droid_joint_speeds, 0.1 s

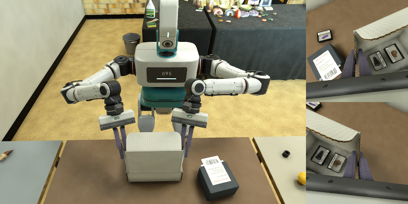R joints 87 44 -60 106 -108 91 38, 566 -176 157, 55 17 -82, 32 -95 1, 8. L joints 107 28 -84 101 -104 83 59, 559 54 159, 56 -14 -81, -26 -97 -2, 10. Torso joints 204. Base. Camera 982 -48 827, -73 -2 -68, -2 100 -1

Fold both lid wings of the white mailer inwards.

[-0.04, 0.16, 0.17, -0.21, 0.44, -0.13, -0.96, 0.93, -0.07, 0.31, 0.18, 0.02, 0.31, -0.20, -0.95, 0.92, 0.000, 0.000, 0.000, 0.00]
